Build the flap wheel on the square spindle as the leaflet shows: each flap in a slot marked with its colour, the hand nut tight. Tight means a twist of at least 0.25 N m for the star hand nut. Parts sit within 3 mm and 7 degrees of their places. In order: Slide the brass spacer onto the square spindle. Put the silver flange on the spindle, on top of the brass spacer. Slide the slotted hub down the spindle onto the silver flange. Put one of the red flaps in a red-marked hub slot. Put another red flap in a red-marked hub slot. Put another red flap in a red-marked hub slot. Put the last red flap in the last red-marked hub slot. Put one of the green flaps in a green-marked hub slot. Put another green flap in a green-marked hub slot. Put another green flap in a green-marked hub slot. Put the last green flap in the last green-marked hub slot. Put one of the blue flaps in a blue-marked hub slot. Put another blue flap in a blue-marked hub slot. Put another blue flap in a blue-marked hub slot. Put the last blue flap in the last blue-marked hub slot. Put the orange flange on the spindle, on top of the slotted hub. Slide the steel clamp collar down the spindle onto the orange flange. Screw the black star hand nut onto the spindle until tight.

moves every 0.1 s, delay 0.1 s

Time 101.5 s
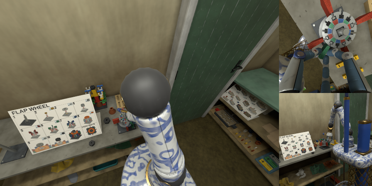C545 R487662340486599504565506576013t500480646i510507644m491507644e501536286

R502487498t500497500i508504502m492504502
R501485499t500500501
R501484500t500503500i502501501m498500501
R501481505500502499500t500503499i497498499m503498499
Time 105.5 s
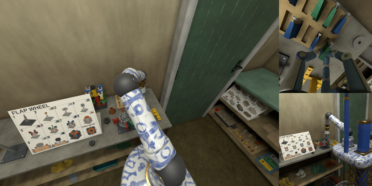C545 R500667403496599514594499534007t500485646i507507643m493507643e486566326

R490462482499512501500t500513493i491492493m509492493
R483465468499516501500t500512495i493493495m508493495
R476468458499518501500t500511495m507493496
R473472452499518501500i494494496m506494496
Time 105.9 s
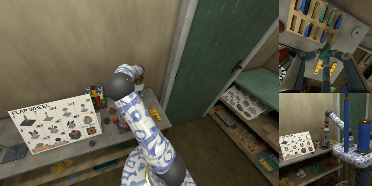C545 R495652394497599514599501516008t500484646i507507643m493507643e483557314

R473475450499518501500t500510496i496495497m505494497
R472476449499518501500t500509496i497495498m503495497e494482446
R471477448498518501500t500508496i498496498m502496498e496486445
R471478448498518501500t500506497i500497499m501497499e498490446
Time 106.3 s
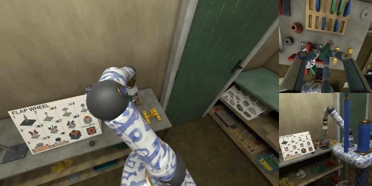C545 R483641373499599515599503489009t500484647i508507644m492507644e480547292

R472480448498518501500t500505498i501498500m500497500e499493446
R471483447499518501500
R470488447499518501500t500506497i499497499m501496499
R472495449499518501500i499497499
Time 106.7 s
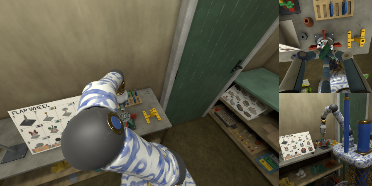C545 R471632352500599515593505464010t500484647i509508644m492508644e480544269

R479510462499518501500t500505498i500498500m499497499
R487525477499518501500
R494534491499515501500t500505498i499497499m500497499
R498535498499511501500m501497499
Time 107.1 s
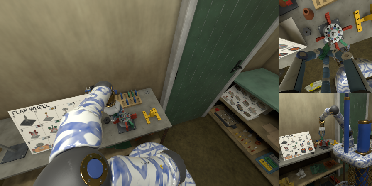C545 R464638338503599515581507441010t500484647i509508644m491508644e475548253

R501525500i500497499
R501514500500502500500t500506497
R500505499
R500502499
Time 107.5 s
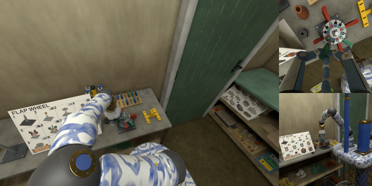C545 R464648338503599514576506435010t500484647i508508644m492508644e470552255

Rt500507497i498496498m502496498
Rt500508496i496495497m503495497
Rt500509496m504495497
Rt500510496i495495497m505494497
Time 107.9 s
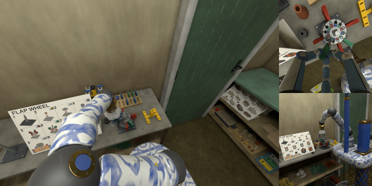C545 R464648338503599514576507435009t500484646i508507643m492507643e470552255

Rt500511495i494494496m506493496
hold
R500500500t500510495i496495497m504494497
R499502499502500500500t500509496i497495498m503495498
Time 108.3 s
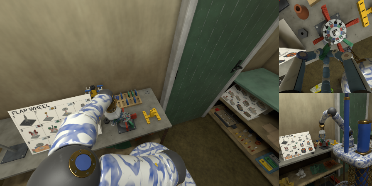C545 R464648338503599514576507435008t500485646i507507643m493507643e470552255

R498504499503499500500t500508496i498496498m502495498
R498504499503499500500i498496499
R500504500t500507497i499496499m502495499
R501506500
